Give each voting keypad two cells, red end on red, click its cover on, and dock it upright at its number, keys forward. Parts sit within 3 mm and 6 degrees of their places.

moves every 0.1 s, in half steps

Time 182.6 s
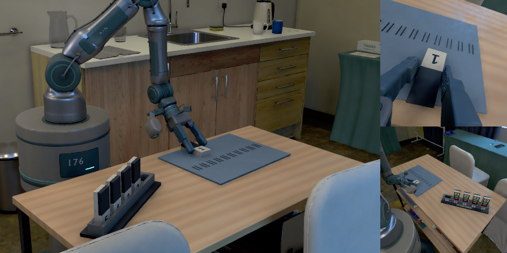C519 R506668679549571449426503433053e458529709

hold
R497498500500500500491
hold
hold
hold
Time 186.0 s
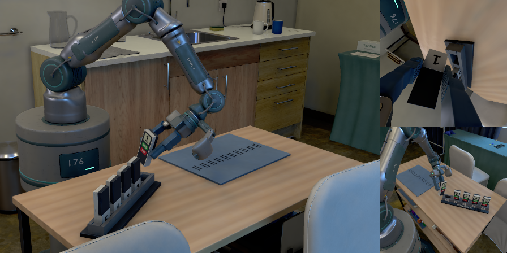C519 R471649616426562473553529421046e461537663

R476500461470590477500
R477500462470590483500
R477500462473588488500
R479500466478576491500
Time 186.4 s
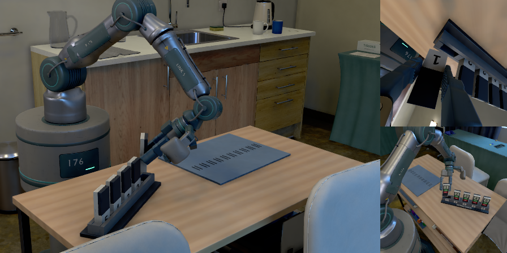C519 R466649607428569509495508400046e456542647

R484500472484562495500
R488500484489544498500
R493500490494526499500
R496500495497510500500
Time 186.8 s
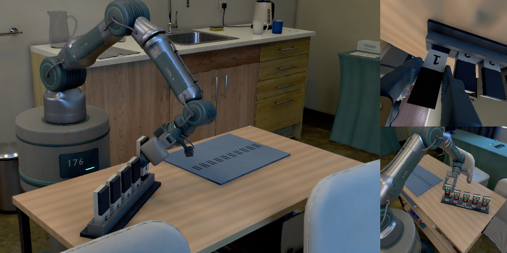C519 R465650604434571523468501405046e451544639

R497504500
R498504501500500500500
hold
R497496500
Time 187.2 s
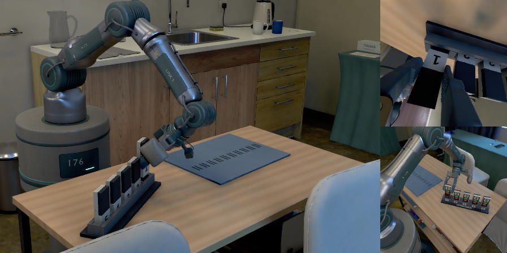C519 R465651604434571524467501406046e451545638

hold
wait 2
R496502501502498499500
R492506503
R492506503502498499500
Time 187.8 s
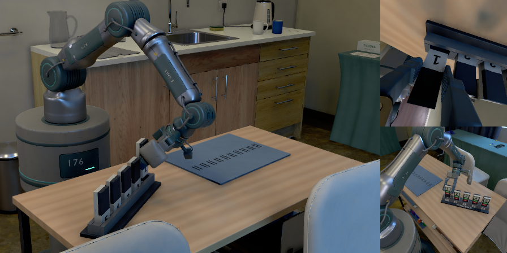C519 R464652604434571524468502405046e451545638

R496504501
hold
hold
R498498501
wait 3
R500498500
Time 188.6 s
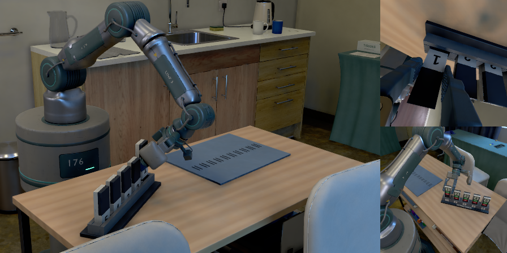C519 R464653604434572524468502405046e451545638

R502500499
R502502499
R500504500
R498506501
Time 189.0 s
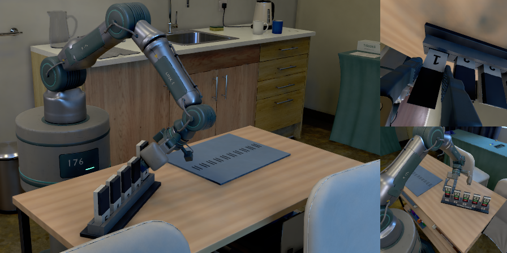C519 R465654604434572524468502405046e452546637

R498508501
R496510501
R496510501
R496510501
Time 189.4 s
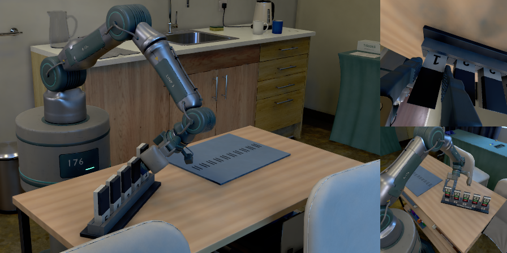C519 R465656604434572524468502405046e453547637

R497510502
R497510502
R497508500
R497508500
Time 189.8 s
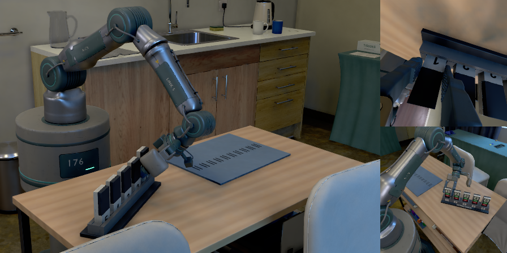C519 R465658604434572524468502405046e453549636

R496510501
R497508502500500500506
hold
hold
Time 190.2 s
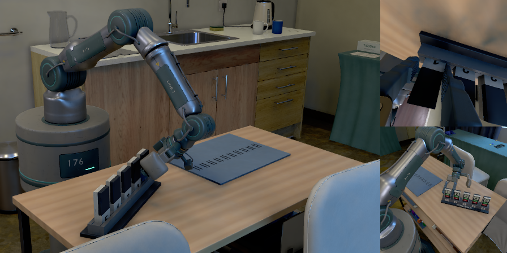C519 R465660604434572524468502405053e454550636

hold
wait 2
R502494499
R505488496
R516474491
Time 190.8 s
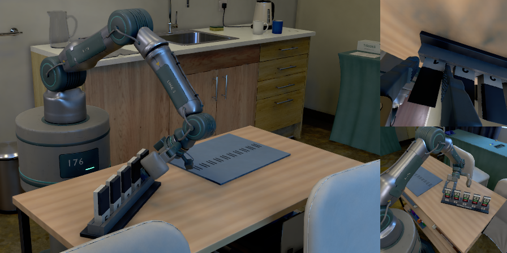C519 R465659603434571524468502405053e454550636

R524456489
R524438492
R516424495
R512420496
